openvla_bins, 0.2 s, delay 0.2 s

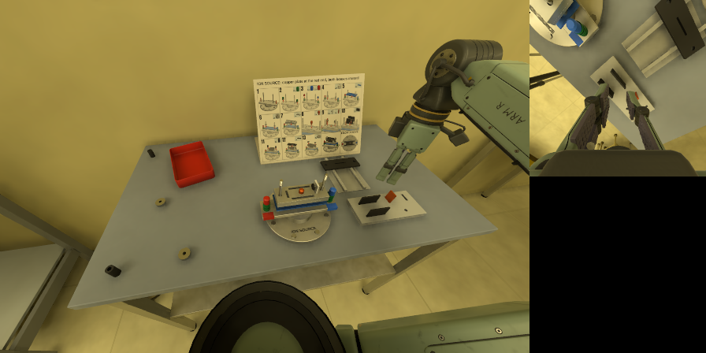R 326 -12 479, -4 73 68, 50 -58 65, 28. Base. Head 2 45. Camera 1329, 0 -70 -71

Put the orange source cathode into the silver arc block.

138 130 133 128 148 149 60 128 128 128 128 128
